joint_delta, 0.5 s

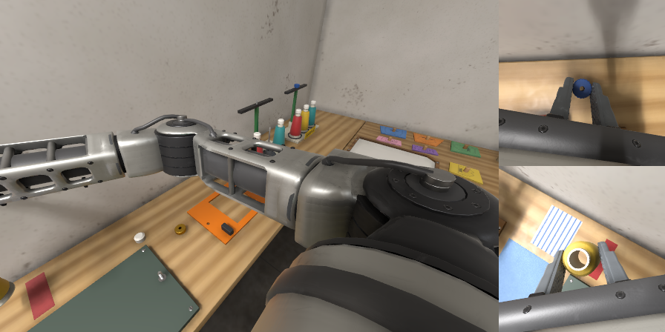R joints 84 4 -82 74 -113 70 31, 544 110 926, 38 33 -86, 65 -76 0, 45. L joints 93 59 -115 67 -72 43 -15, 586 431 827, 45 -13 -88, -29 -96 0, 25. Torso joints 353. Base. Head -52 36. Camera 94 -69 1241, 50 -64 -59, -79 -62 0

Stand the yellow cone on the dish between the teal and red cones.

R536748535735543567557490 L498499500500500497500476 T502 B500500500
